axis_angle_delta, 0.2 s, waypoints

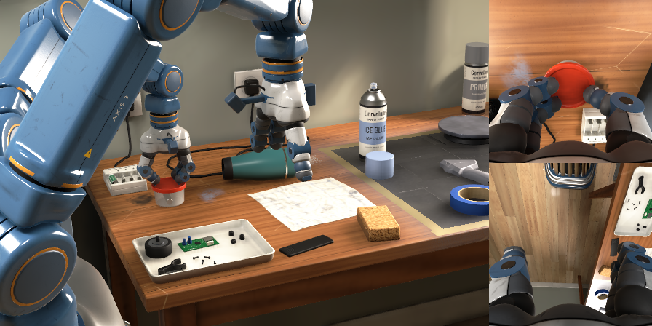R 445 17 296, 0 0 -100, 0 100 0, 115, tips 0 -72 116, 15 70 117, -15 70 117. L 400 588 65, -2 0 -100, -100 -2 2, 29, tips 0 28 113, 16 -24 115, -15 -24 115. Camera 5 -1050 712, 31 88 -35, 94 -34 -3

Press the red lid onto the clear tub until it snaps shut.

right position: 0.2 0.2 -0.1; rotation: -0.77 0.63 0.05 0.2
left position: 0.2 -0.1 -1.7; rotation: -0.12 -0.97 -0.19 1.5; gripper: 2.7; thumb: 0.0 -0.3 0.0; index: 0.0 -0.1 0.1; middle: 0.0 -0.1 0.1
